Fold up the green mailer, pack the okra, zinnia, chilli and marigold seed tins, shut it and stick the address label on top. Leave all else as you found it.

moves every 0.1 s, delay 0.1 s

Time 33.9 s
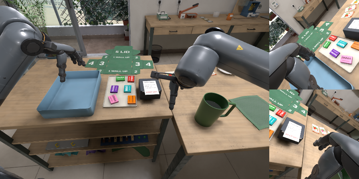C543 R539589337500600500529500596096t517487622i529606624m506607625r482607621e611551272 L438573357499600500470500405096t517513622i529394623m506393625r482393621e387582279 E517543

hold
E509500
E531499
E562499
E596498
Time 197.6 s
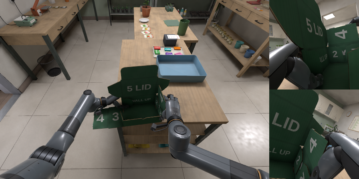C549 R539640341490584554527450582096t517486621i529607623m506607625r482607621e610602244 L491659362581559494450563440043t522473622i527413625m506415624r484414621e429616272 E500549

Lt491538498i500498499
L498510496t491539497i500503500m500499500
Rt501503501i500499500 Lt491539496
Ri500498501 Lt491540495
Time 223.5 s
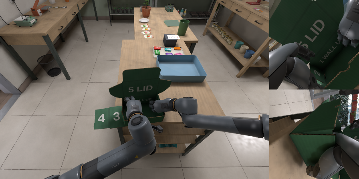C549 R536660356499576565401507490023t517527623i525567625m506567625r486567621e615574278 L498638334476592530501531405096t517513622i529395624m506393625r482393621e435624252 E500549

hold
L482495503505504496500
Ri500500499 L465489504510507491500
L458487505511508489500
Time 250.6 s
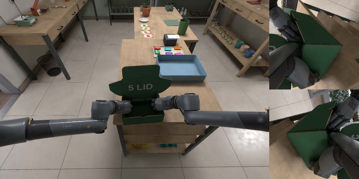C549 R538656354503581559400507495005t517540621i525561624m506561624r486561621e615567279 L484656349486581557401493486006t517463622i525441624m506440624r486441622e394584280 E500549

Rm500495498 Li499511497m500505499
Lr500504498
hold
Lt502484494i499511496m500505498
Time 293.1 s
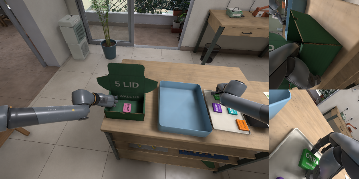C549 R640660376531595497524496597024t516518623i526574625m506544565r487541558e617575273 L462658360495581559400492503016t516469623i525437624m506437624r486436621e388570281 E500549

Rm500501498r500501499
hold
R500499500
R500491499
R499480499
R498469498
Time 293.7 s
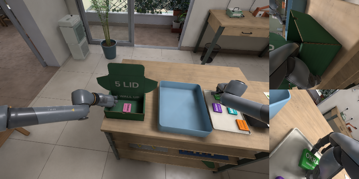C549 R640659375531595497524496597025t516518623i526574625m506545563r487542557e617574272 L462658360495581559400492503016t516469623i525437624m506437624r486436621e388570281 E500549

R495463497
R489463495500496500500
R481467494499492500500
R474471493499489500500
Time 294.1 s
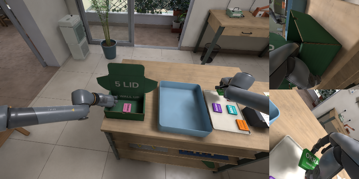C549 R638645374531595498521495598025t516518623i526574625m506545563r487542557e622565268 L462658361495581559400492503016t516469623i525437624m506437624r486436621e388570281 E500549

R469475491500489501500
R460483488500487501500e506481489
R451490486499485501500e504485491
R445495484499485501500e503491493
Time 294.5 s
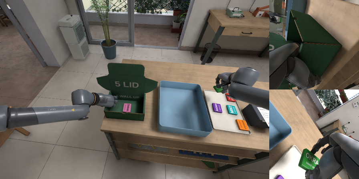C549 R624634371531595503504496600025t516518623i526574625m506545563r487542557e625555263 L462658361495581559400492503016t516469623i525437624m506437624r486436621e388570281 E500549

R442497483499484501500e502494494
R441499483499484501500e501496498
R441499483500484501500
R441499483500484501500
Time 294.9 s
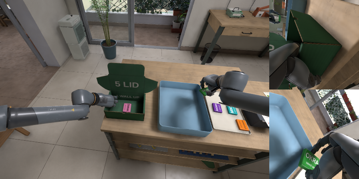C549 R600633364528595509481497598025t516518623i526574625m506545563r487542557e626553260 L462658361495581559400492503016t516469623i525437624m506437624r486436621e388570281 E500549

R441499483499484501500t504516498r500501500
R440498483499484501500
R440498483499484502500
R442499483499484501500
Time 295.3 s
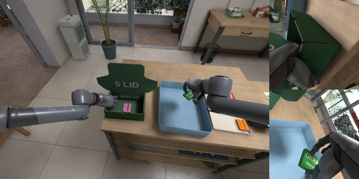C549 R570632356524596515456497590025t517518624i526574625m506545563r486543557e625556263 L462658361495581559400492503016t516469623i525437624m506437624r486436621e388570281 E500549

R442499483499484501500
R440498483499484501500e491512520
R441497484500485501500
R440498484500484501500
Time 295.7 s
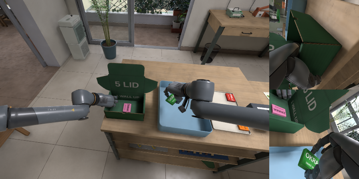C549 R548631349519596519438497579025t517518624i526574625m506545563r486543557e622561268 L462658361495581559400492503016t516469623i525437624m506437624r486436621e388570281 E500549

R441499487499484501500
R442500496499482501500
R442502506500480501500
R442503511500479501500e467504539
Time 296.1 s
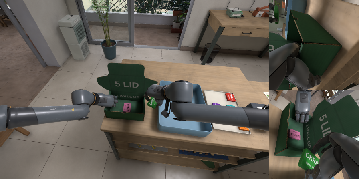C549 R523631345514597522421497561025t517518624i526574625m506545563r486543557e615568280 L462658361495581559400492503016t516469623i525437624m506437624r486436621e388570281 E500549

R443503513500478500500e463499539
R446504514500478500500
R451508512500480501500
R469521510500488501500
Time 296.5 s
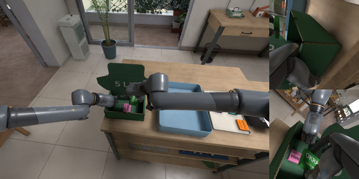C549 R495633351505597525404497529025t517518624i526574625m506545563r486543557e595569299 L462658360495581559400492503016t516469623i525437624m506437624r486436621e388570281 E500549

R487535508
R498545506
R501545505
R502536503
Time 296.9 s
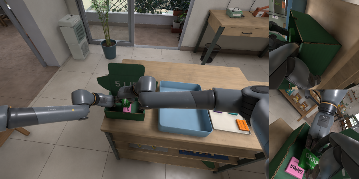C549 R489646354503597525403497522025t517518624i526574625m506545563r486543557e589575301 L462658360495581559400492503016t516469623i525437624m506437624r486436621e388570281 E500549

R501523501
R501511500
R500503500
hold
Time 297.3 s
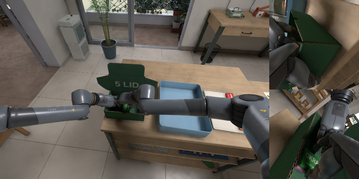C549 R489657355503597525403497523025t517518624i526574625m506545563r486543557e586582299 L462658360495581559400492503016t516469623i525437624m506437624r486436621e388570281 E500549

hold
Rt502513498i499489498
Rt501504500i500496500
Rt500499500i500501500
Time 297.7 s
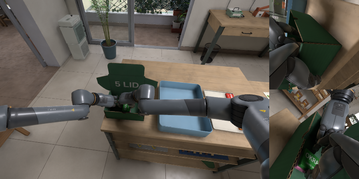C549 R489657355503597525403497523025t517518624i526574625m506545563r486543557e586582299 L462658361495581559400492503016t516469623i525437624m506437624r486436621e388570281 E500549

Rt500499500i500501500
Rt500498500i500502500
Rt500498500i500502500
Rt500494500i500505500m500499502r500499501
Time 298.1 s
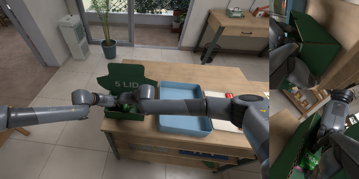C549 R489657355503597525403497523029t517516624i526577625m506545563r486543557e586582299 L462658361495581559400492503016t516469623i525437624m506437624r486436621e388570281 E500549

Rt500495500m500499506r500499505
Rt500497500i500503500m500500507r500497507
Rm500500506r500498507
Rm500500506r500499505
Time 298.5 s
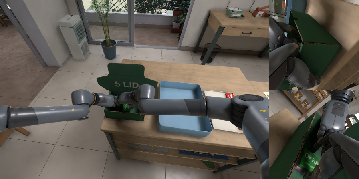C549 R489657355503597525403497523035t517511624i527581625m506544570r487540563e586582299 L462658361495581559400492503016t516469623i525437624m506437624r486436621e388570281 E500549

R500498499m500499505r500500503
R500493498
R500476499r500500501
R501459500499500500500e510472507
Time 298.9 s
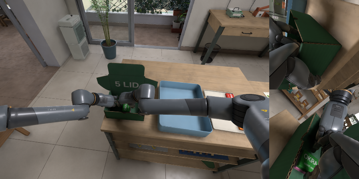C549 R489653354502597526403496523035t517511624i527581625m506543575r487540566e588580300 L462658360495581559400492503016t516469623i525437624m506437624r486436621e388570281 E500549

R503451500
R508455497498501500500t500497500i500503500
R525469492499509500500
R543483487500518500500i500503500
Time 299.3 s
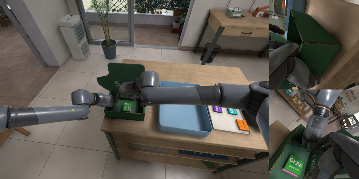C549 R492635354503597524403497525036t517510624i527582625m506543575r487540566e592570301 L462658360496581559400493503016t516469623i525437624m506437624r486436621e389570281 E500549

R554493484500522500500t500495500i500505500
R557495483501523500500t500497500i500503500
R558496484501523499500t500493500i500506500e536493462
R558497487500522499500
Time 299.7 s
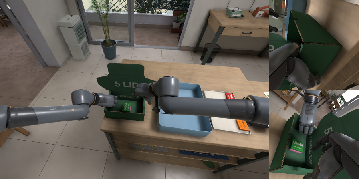C549 R514632347510597523416496554043t516506624i527587625m506543575r487540566e608570288 L462658361495581559400492503016t516469623i525437624m506437624r486436621e388570281 E500549

R562499498500520499500
R567501508500518499500
R569502514500517499500i500501500
R570502516500517499500
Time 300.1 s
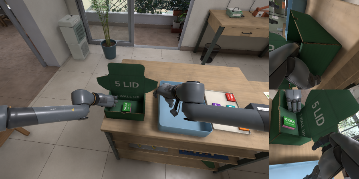C549 R542631347517597519435496576049t516501624i528590625m506543575r487540566e621563272 L462658361495581559400492503016t516469623i525437624m506437624r486436621e388570281 E500549

R570502517500517498500
R570502517501517498500
R569502517501517499500e506482485
R569502516500517499500
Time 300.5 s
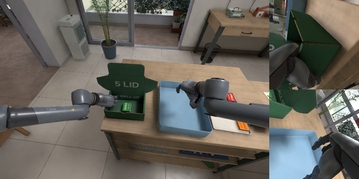C549 R576632355524596514458497591050t516501624i528591625m506543575r487540566e626553260 L462658361495581559400492503016t516469623i525437624m506437624r486436621e388570281 E500549

R570501517500517499500
R570502517501517499500
R569501517501516499500
R569502516500516499500
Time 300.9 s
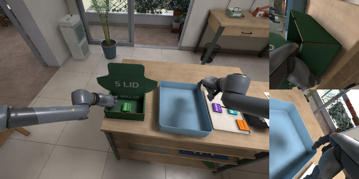C549 R602633361527596509479497598050t516501624i528591625m506543575r487540566e627550257 L462658361495581559400492503016t516469623i525437624m506437624r486436621e388570281 E500549

R570501517500517499500
R569502517501517498500
R566503517501517498500e496510513
R561506515501516498500e495513518
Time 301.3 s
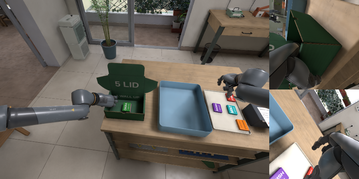C549 R636634369530595501507496600050t516501624i528591625m506543575r487540566e626553261 L462658361495581559400492503016t516469623i525437624m506437624r486436621e388570281 E500549

R550514512500515499500
R537522509500513499500
R529527508500511499500
R523527507500510499500
